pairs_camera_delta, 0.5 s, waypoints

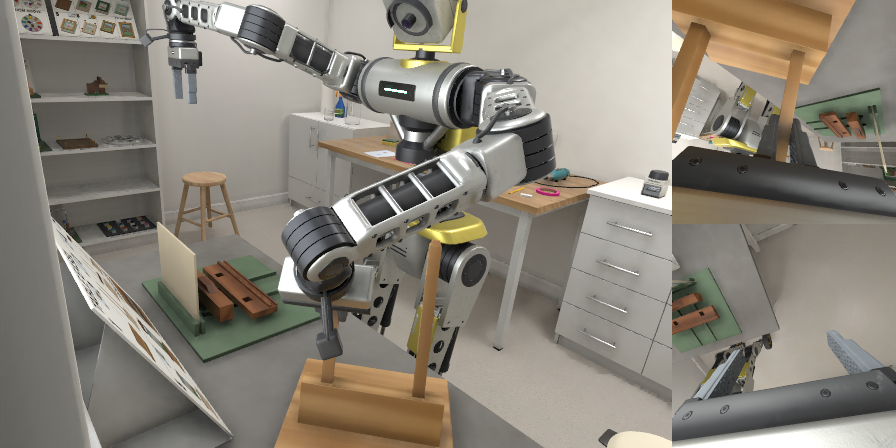R -394 -333 1203, -5 93 35, -54 -32 77, 110. L -3 124 652, 7 50 87, -98 -10 14, 15. Base. Camera 525, 5 -93 -35

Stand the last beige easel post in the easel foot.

R: position x=+0 y=+0 z=+0 rotation rx=+0.0 ry=+0.0 rz=-0.1 | L: position x=-2 y=+18 z=+2 rotation rx=+0.1 ry=-0.2 rz=+0.5 grip=-8 | base forward=+0 left=+0 turn_left=+0.0
